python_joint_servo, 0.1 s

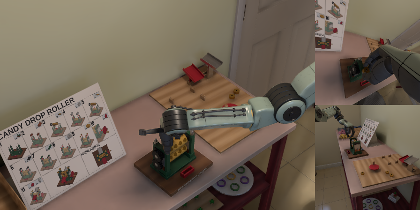R joints -55 42 54 -37 -102 98, 548 446 173, 0 0 -100, 66 -75 0, 18, tips 20 38 148, 31 76 149, 8 75 150, -14 52 68. Torso joints 829. Base. Camera -197 1321 1358, 51 -56 -66, -74 -67 0
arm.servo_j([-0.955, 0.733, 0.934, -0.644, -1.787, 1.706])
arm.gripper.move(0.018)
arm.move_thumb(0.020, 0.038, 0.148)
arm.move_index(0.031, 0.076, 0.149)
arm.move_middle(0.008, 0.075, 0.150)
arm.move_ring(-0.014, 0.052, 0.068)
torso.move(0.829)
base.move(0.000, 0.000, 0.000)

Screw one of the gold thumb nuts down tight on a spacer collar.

arm.servo_j([-0.955, 0.714, 0.970, -0.650, -1.777, 1.660])
arm.gripper.move(0.019)
arm.move_middle(0.009, 0.075, 0.149)
arm.move_ring(-0.014, 0.051, 0.068)
